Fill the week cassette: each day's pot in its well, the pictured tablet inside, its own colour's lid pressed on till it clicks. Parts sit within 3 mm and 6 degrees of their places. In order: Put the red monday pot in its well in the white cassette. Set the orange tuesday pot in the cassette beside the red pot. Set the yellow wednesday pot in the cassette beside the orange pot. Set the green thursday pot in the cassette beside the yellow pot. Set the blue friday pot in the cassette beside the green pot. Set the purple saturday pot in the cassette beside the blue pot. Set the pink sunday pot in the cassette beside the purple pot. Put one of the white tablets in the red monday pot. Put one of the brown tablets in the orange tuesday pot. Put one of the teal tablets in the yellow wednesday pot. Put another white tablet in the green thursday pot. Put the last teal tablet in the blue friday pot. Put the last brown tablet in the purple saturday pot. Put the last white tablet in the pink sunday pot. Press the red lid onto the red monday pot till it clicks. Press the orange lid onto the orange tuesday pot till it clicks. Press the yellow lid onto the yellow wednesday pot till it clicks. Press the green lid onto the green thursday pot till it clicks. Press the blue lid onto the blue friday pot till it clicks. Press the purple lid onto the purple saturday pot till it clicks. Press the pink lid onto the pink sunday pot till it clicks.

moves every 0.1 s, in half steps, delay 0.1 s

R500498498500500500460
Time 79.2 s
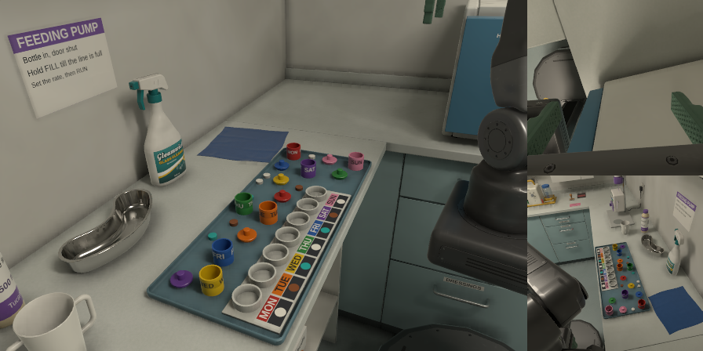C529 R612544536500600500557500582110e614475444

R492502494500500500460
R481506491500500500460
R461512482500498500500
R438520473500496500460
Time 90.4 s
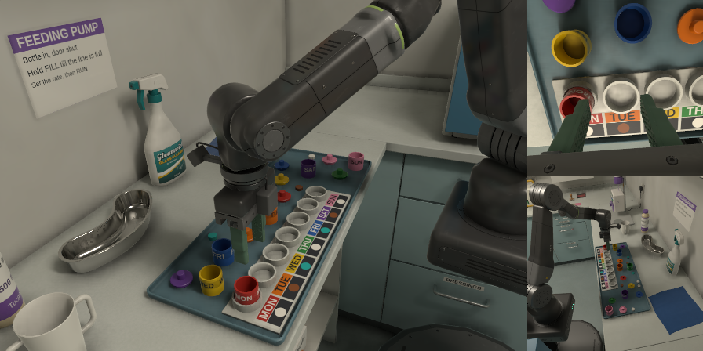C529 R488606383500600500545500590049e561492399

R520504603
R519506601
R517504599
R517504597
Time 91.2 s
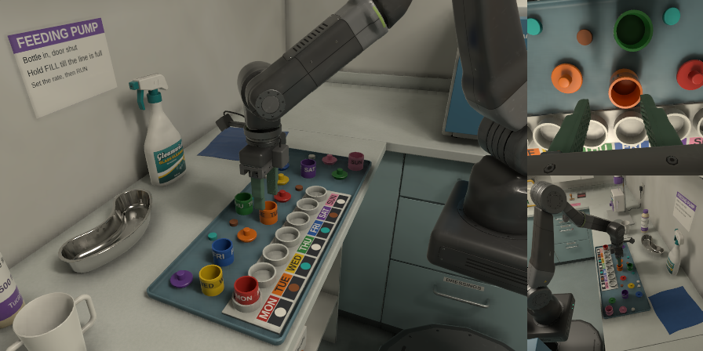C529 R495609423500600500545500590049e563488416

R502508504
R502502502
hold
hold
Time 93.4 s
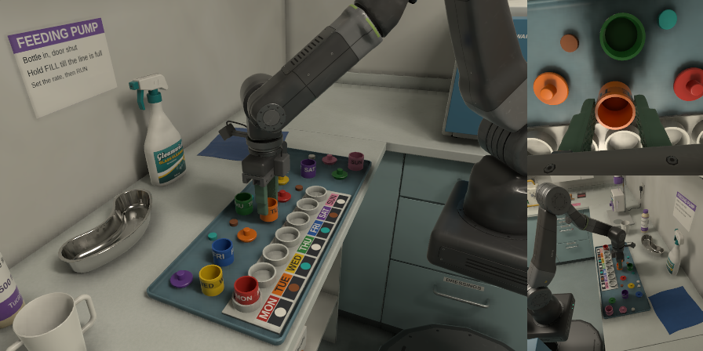C529 R495613424500600500545500589037e560490416

R497450440
R496462420
R495480406
R495492402
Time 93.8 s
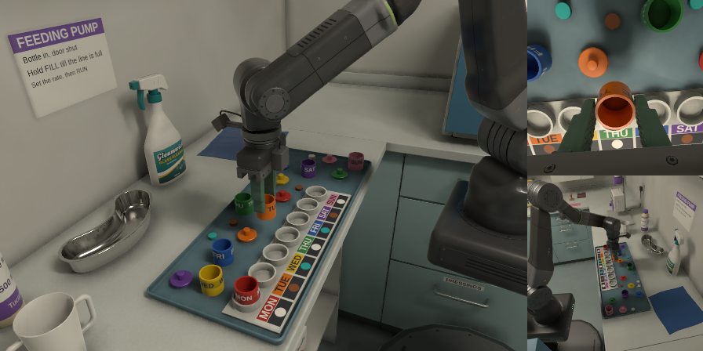C529 R494604410500600501545500590037e566487412

R495500400
R495504404
R496512416
R496520432
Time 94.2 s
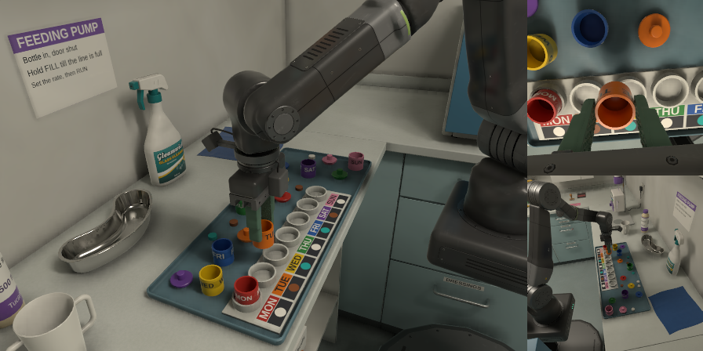C529 R492605389500600501545499590037e565489402

R498524458
R499522482
R502512496
hold
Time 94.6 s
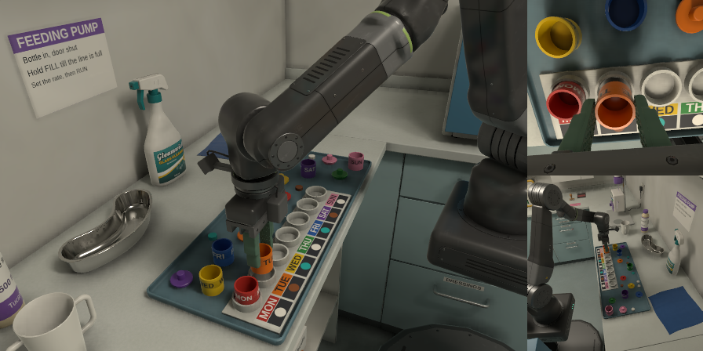C529 R492610381500600501545499589037e562492397

hold
hold
R502514502
R502526500
R502526500
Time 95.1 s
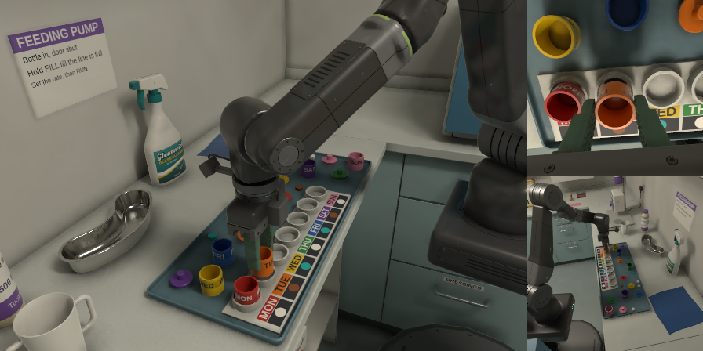C529 R492612381500600500545500590037e561493396

R500518500498498500509
R502508502
R502502502500500500500
hold
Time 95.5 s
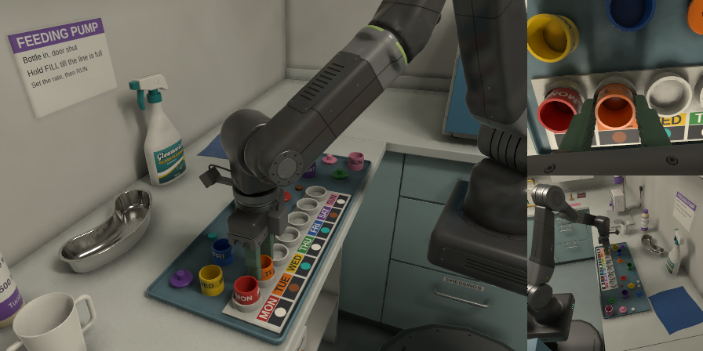C529 R492615380500600500544500590037e559495395

hold
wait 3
R502486500
R500472500
R490452499
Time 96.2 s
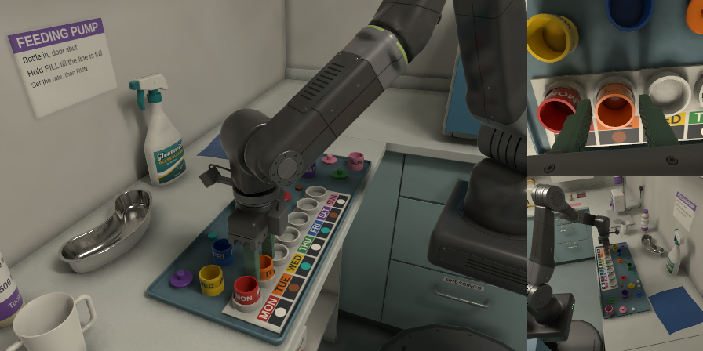C529 R492614380500600500544500590046e559494396

R476442497500500500503
R456458494
R437486491
R427514490
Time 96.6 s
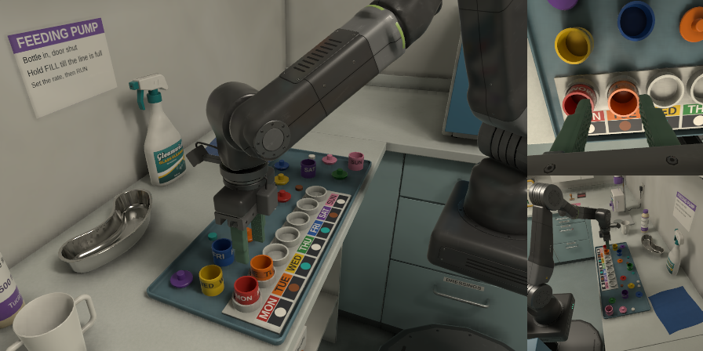C529 R486605380500600500544500590049e560493397

R429526490
R450526493
R474520495
R492510498
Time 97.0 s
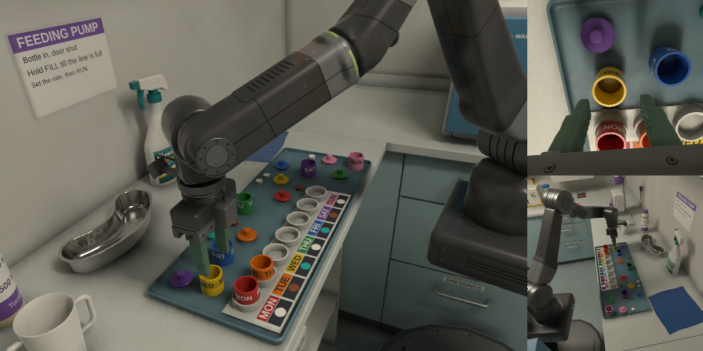C529 R472609377501600500544499590049e550503394

hold
hold
hold
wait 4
R504506500
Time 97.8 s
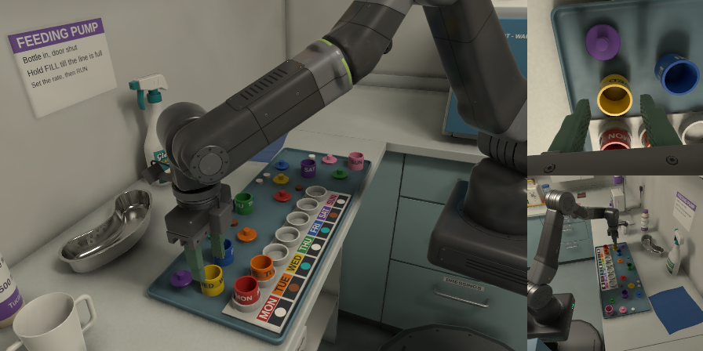C529 R471610377500600500544500590049e548504393

R504516500
R502522500
R502522500
R502518500
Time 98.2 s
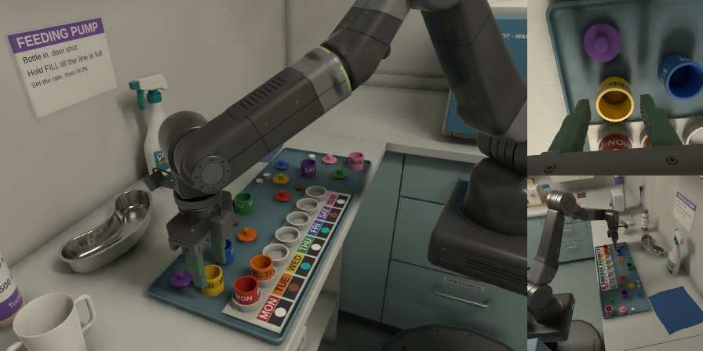C529 R471614377500600500544500590049e547505393

R502512502
hold
hold
R502498500500500502486
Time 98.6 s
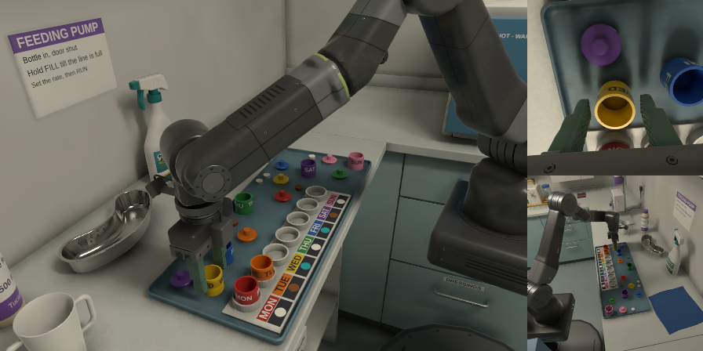C529 R471617377500600500544500590049e546506392

hold
hold
hold
hold
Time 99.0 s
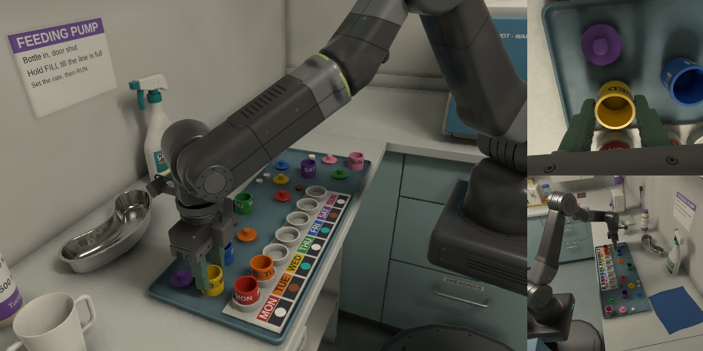C529 R471617377500600500544500590037e546506392

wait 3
R504486502
R508472504
R523454513
R539442522
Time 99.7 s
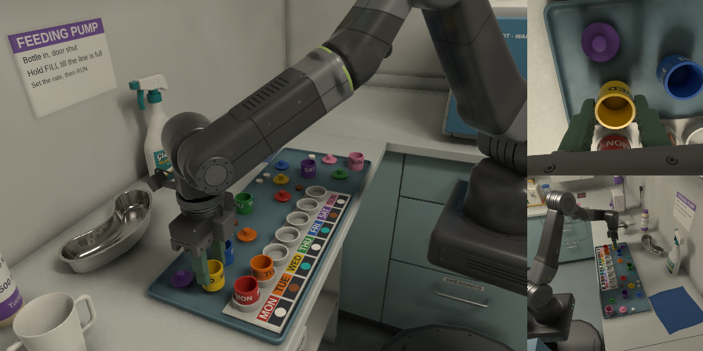C529 R472613377500600500544500590037e548505393

R562442535
R579452546
R585468552
R583488550
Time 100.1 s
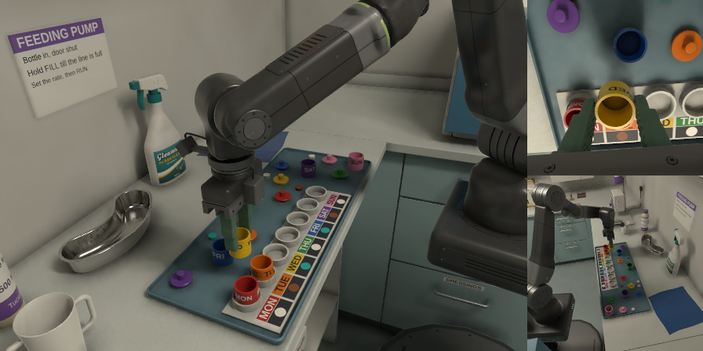C529 R485602385499600500544500590037e559493399

R568516538500500498500
R547538526
R525542515
R510530507
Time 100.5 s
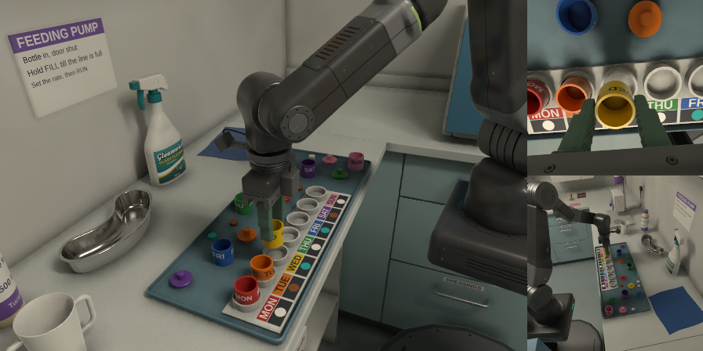C529 R498607392500600500544500590037e567487403

R504514502
hold
hold
hold
R500512502
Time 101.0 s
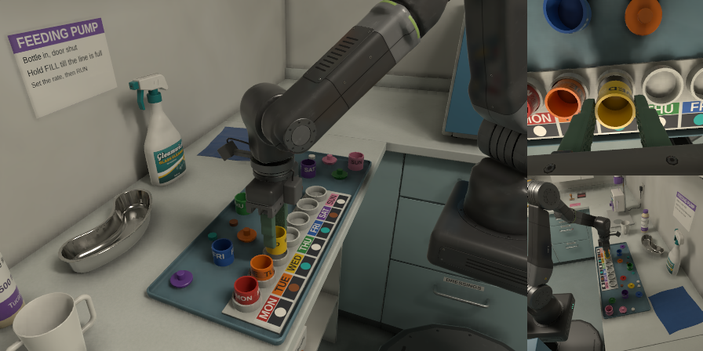C529 R498610393500600500544500590037e566488403

R500526502
R502528502
R502518500500500500509
R502508500
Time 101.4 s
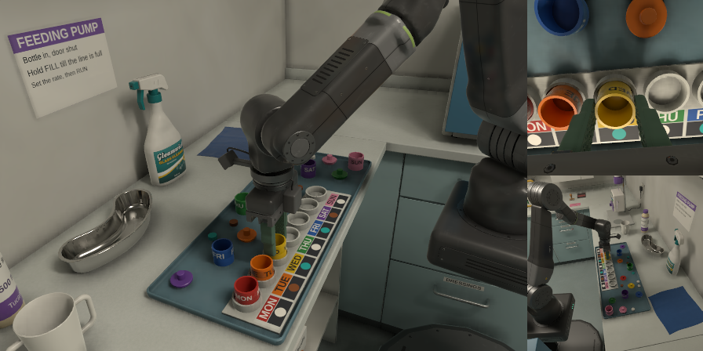C529 R498615393500600500544500590037e563490402

hold
hold
hold
hold
R502486502
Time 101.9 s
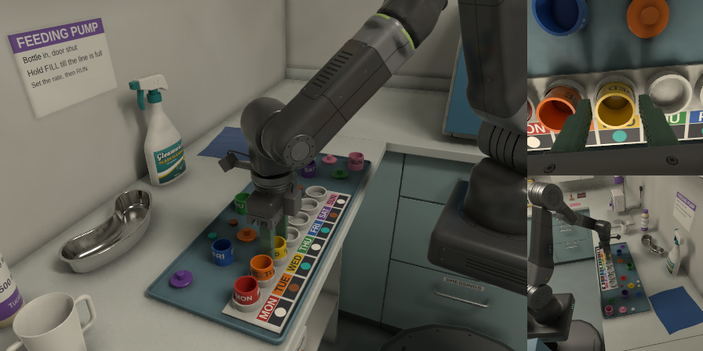C529 R498615393500600500544500590046e563491402

R502472504
R499464510
R493464522500500502503
R483478549
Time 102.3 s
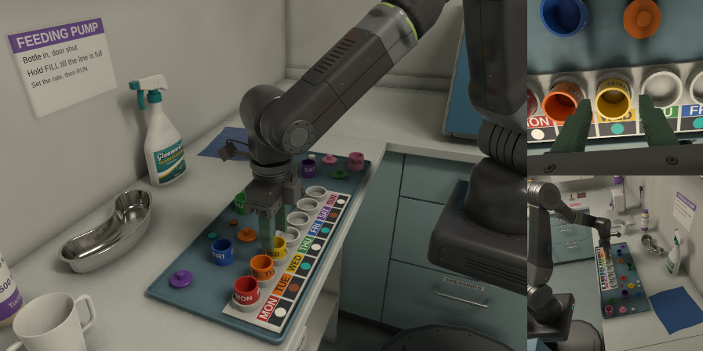C529 R498610394500600500544500590046e565489403

R472492576500500500500
R465500594
R463500600
R463500602
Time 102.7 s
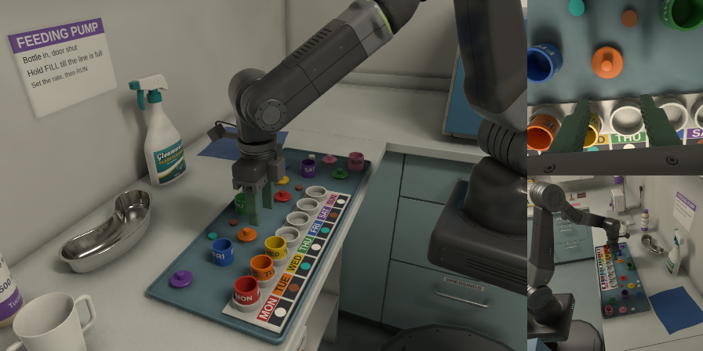C529 R491608411500600500544500590049e563489410

R463500600
R469502588
R476504567
R486506541
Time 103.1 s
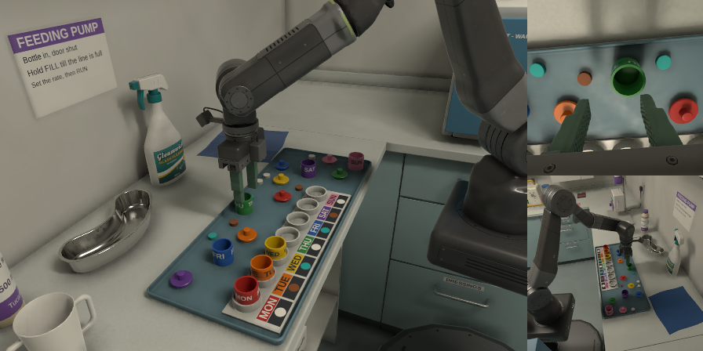C529 R484609430500600500544500590049e556492419

R497510518
R502508504
hold
hold
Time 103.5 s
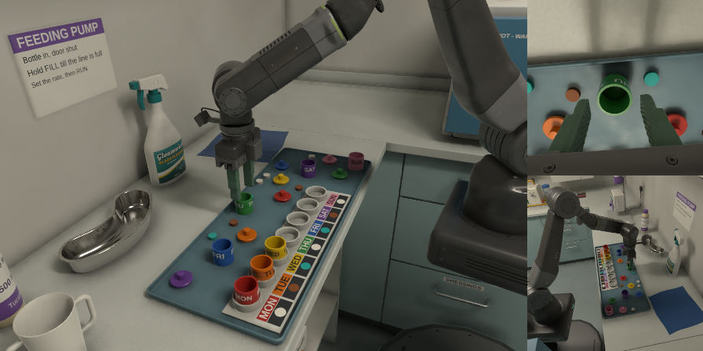C529 R482611434500600500544500590049e554494421

hold
R502514500
R502528500
R502530500
R504520500
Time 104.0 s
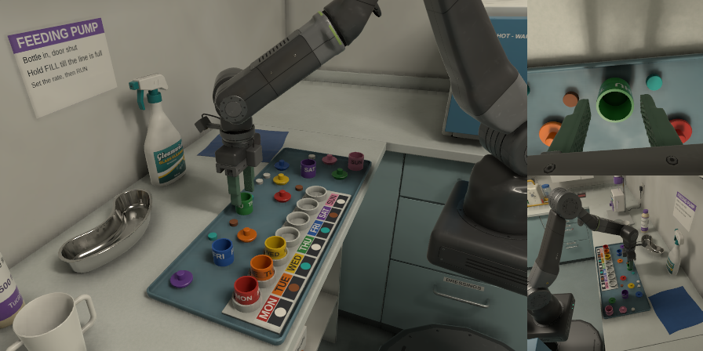C529 R482615434500600500544500590049e552495421

R504508500
hold
hold
R502498500500500500486
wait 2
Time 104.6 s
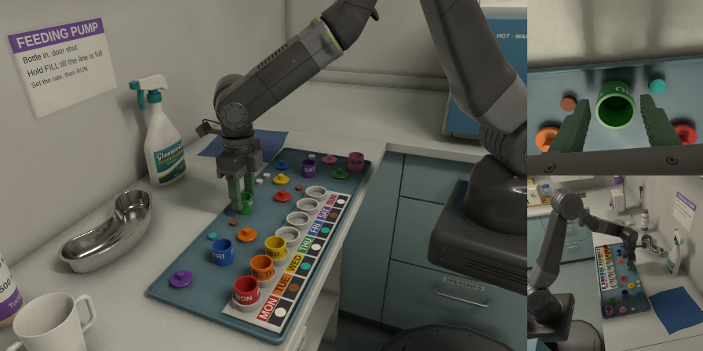C529 R482617434500600500544500590049e550496421

R504498502
hold
hold
hold
hold
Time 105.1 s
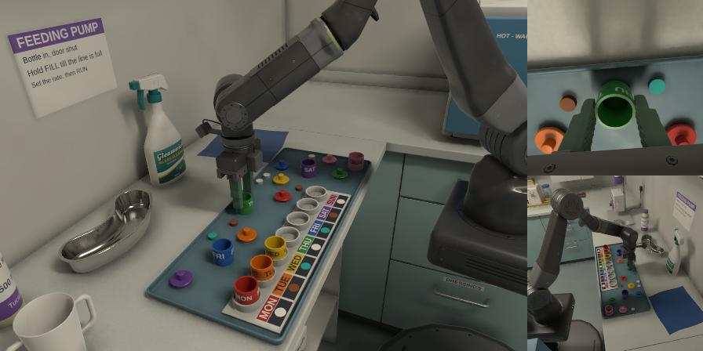C529 R482617434500600500544500590037e550496421

R504488500
R506474496
R513454485
R526442471
R543450448
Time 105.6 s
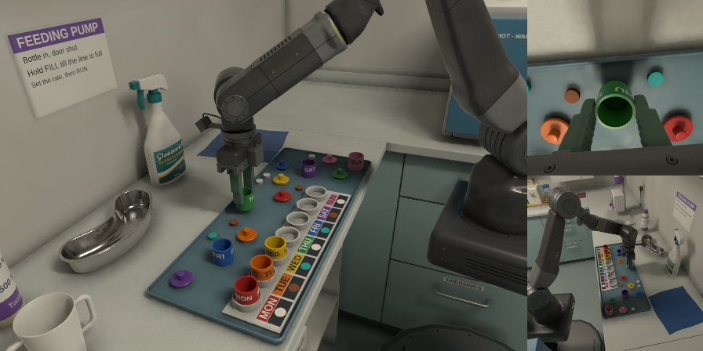C529 R483612433500600500544500590037e554494420

R556466431
R564484420
R566496420
R560512429
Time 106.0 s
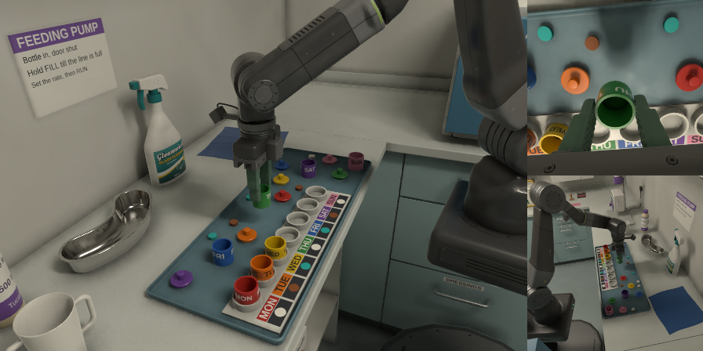C529 R494604419500600500544500590037e565487415

R549522441
R530524464
R515522483
R506514496
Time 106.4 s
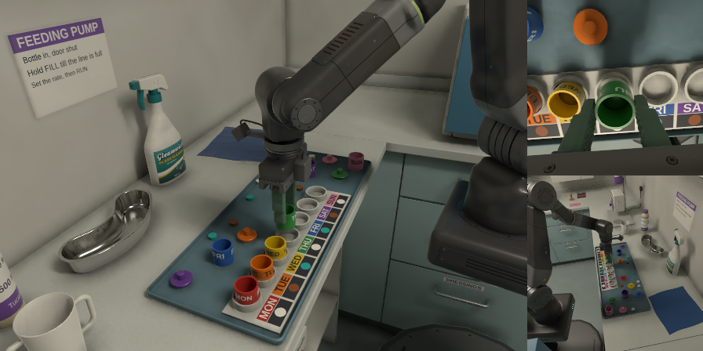C529 R504608406500600501544500590037e570485409

hold
hold
hold
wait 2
R500500502
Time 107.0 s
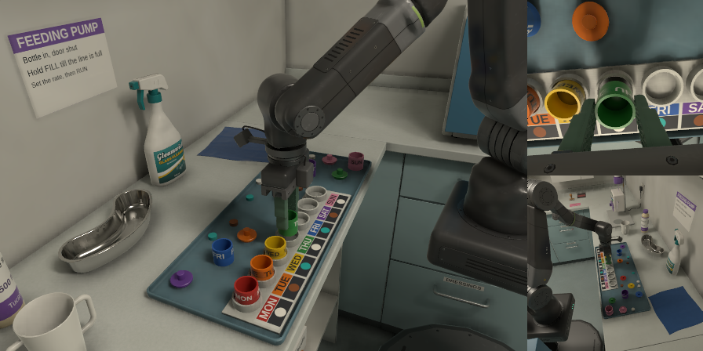C529 R504610405500600500544500590037e569485409

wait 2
R502498500
hold
R502506500
R502518502
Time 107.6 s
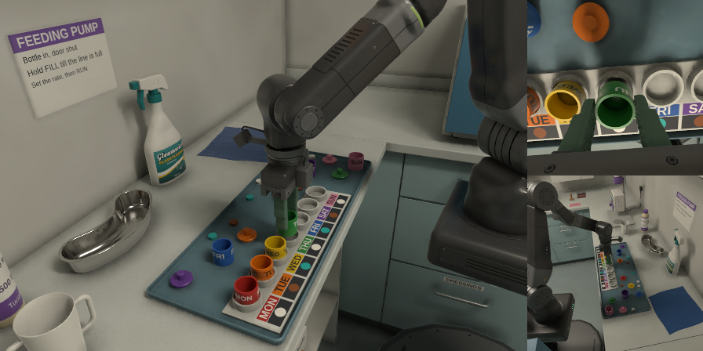C529 R504610405500600500544500590037e569485409

R502526502
R502522502
R502512502500500500509
R502504502
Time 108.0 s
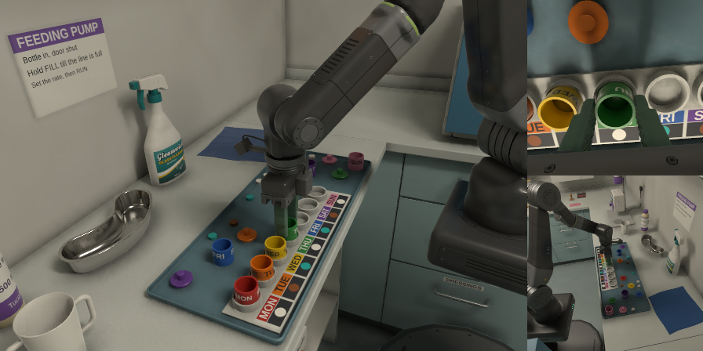C529 R504615406500600500544500590037e566487408

R502500500
hold
hold
hold
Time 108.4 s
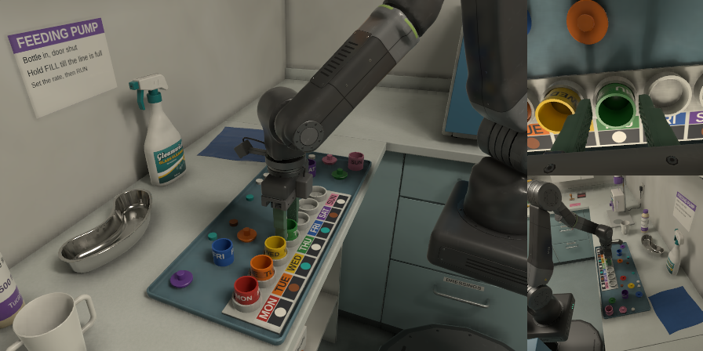C529 R504615405500600500544500590046e566488408

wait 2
R502486502
R500472500
R492456496
R480450493500500500503
R453466484
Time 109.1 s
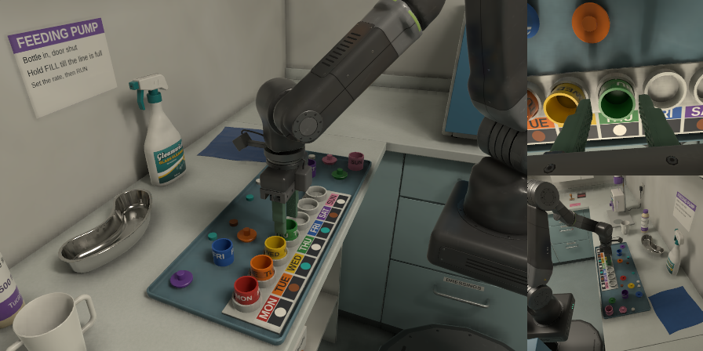C529 R503610405500600500544500590046e569486409

R429488474
R410500467
R404502465
R414508469
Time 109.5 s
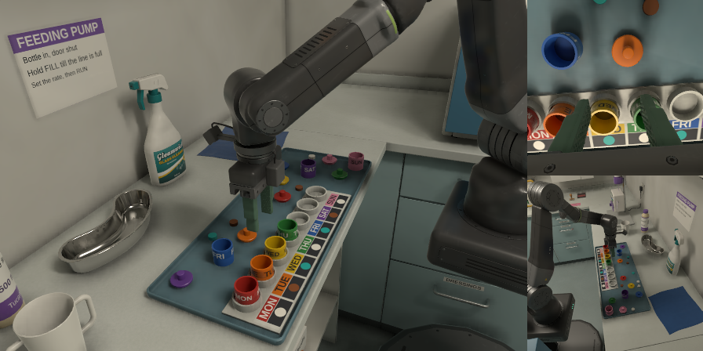C529 R489606400501600500544499590049e562490406

R435512475
R463516486
R486520495
R500512500
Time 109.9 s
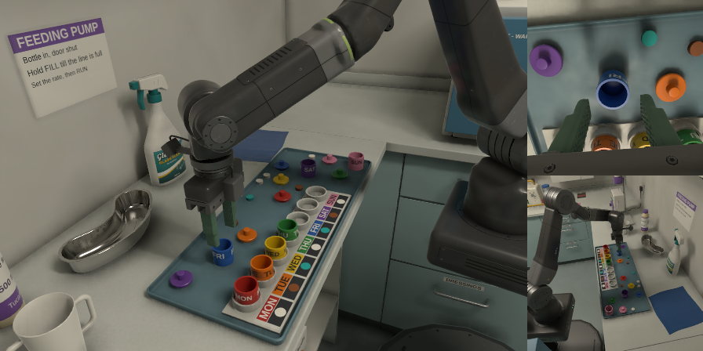C529 R474609395501600500544499590049e551499402

hold
hold
hold
R502508502
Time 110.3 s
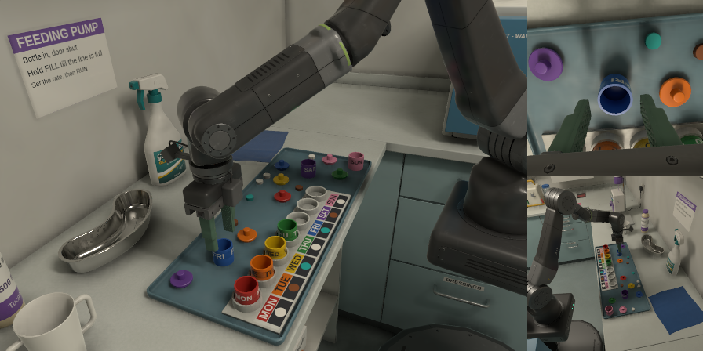C529 R474610394500600500544500590049e550499402

R502518502
R502524502
R502522500
R502516500
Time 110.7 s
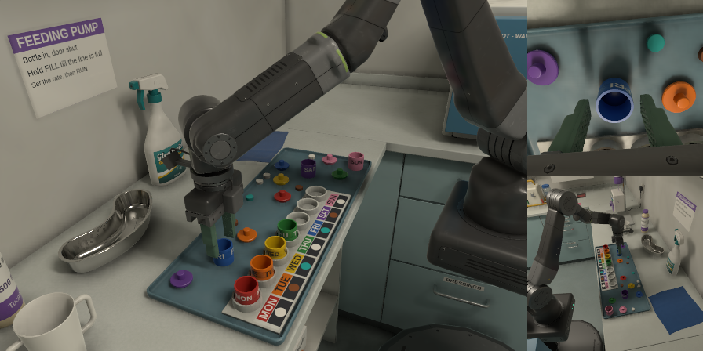C529 R474615395500600500544500590049e549501402

R502510500
R502504500
hold
R502498502500500502486
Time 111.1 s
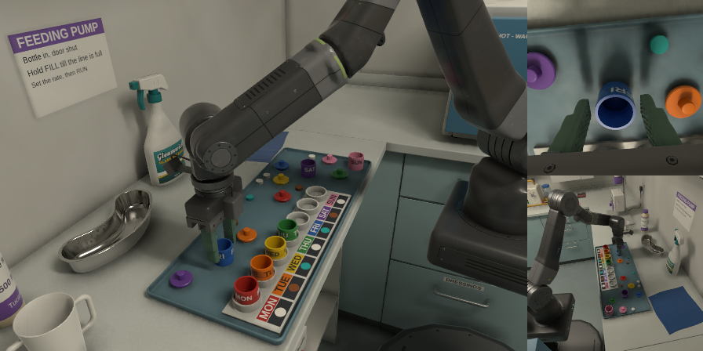C529 R474617394500600500544500590049e547502401

hold
hold
hold
hold
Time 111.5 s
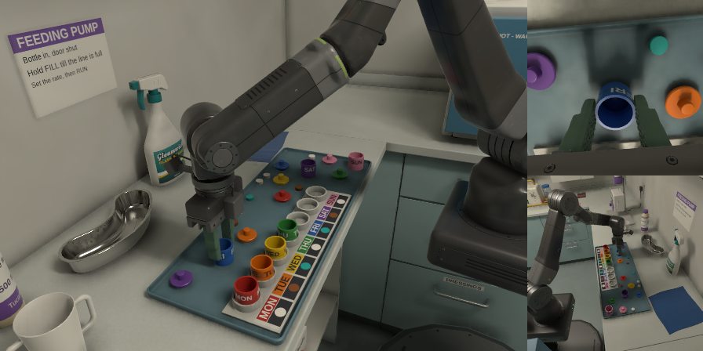C529 R474617395500600500544500590037e548502401

hold
R504488500
R508472502
R519452511
R535438522
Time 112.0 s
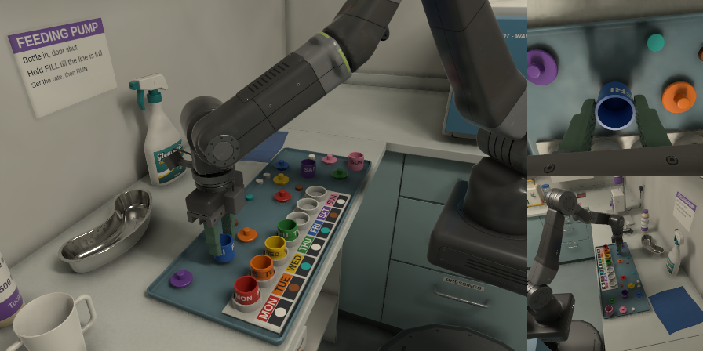C529 R475613395500600500544500590037e549501402

R558440537
R575452548
R585468556
R589480557
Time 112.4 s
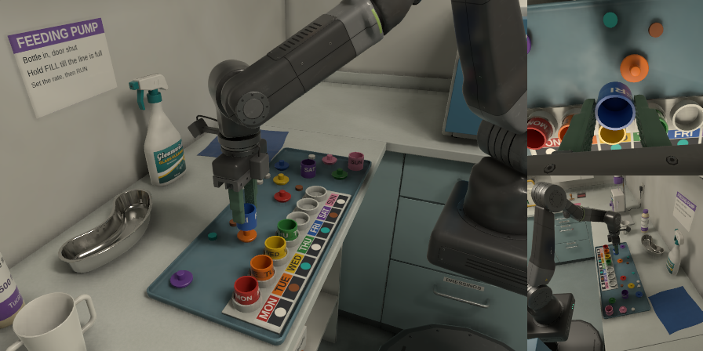C529 R487602403499600500544500590037e561490407

R589492557
R585504556
R568526544
R548544532
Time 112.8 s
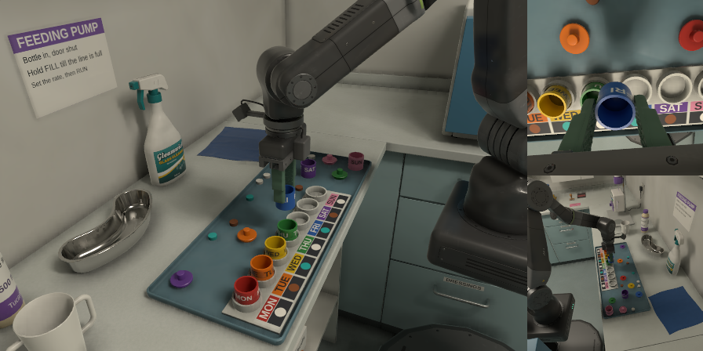C529 R506602415499600500544500590037e575482414

R525542517
R510530507
R504516502
hold
